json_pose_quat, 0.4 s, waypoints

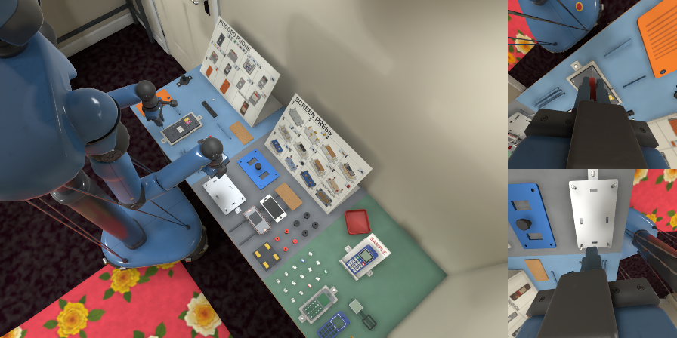R 368 -270 137, 0 0 -100, -99 -15 1, 0. L 320 107 96, 0 0 -100, 71 71 -1, 13. Base. Camera 151 -775 1407, 25 31 -92, 79 -62 0
{"right": {"position": [0.368, -0.270, 0.137], "rotation": [0.003, 0.760, -0.650, 0.000], "gripper": 0.000}, "left": {"position": [0.320, 0.107, 0.096], "rotation": [0.001, -0.382, -0.924, 0.003], "gripper": 0.013}, "base": [0.000, 0.000, 0.000]}

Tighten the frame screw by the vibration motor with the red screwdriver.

{"right": {"position": [0.368, -0.270, 0.138]}, "left": {"position": [0.319, 0.108, 0.092], "gripper": 0.000}, "base": [0.000, -0.001, 0.000]}
